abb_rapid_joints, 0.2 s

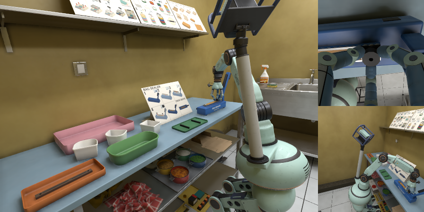R joints 44 20 85 9 67 81, 377 -351 91, 0 0 -100, -62 -78 -1, 22, tips 0 -19 146, 17 9 146, -17 10 146. Torso joints 146. Base. Camera -315 979 435, 71 -65 -25, -69 -73 -7
MoveAbsJ [44.1,19.7,85.1,9.1,67.2,81.4], vmax, fine, tool0;
g_MoveTo 22.5;
Set_thumb [0.0,-18.8,146.5];
Set_index [16.9,9.0,146.3];
Set_middle [-17.1,9.8,146.1];
Set_torso [146.2];
Set_base [0.0,0.0,0.0];

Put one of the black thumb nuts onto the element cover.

MoveAbsJ [44.1,19.6,85.2,9.0,67.0,106.9], vmax, fine, tool0;
g_MoveTo 7.3;
Set_thumb [0.0,-12.6,144.2];
Set_index [9.9,6.0,143.3];
Set_middle [-11.0,4.8,143.1];
Set_base [0.0,0.2,0.0];
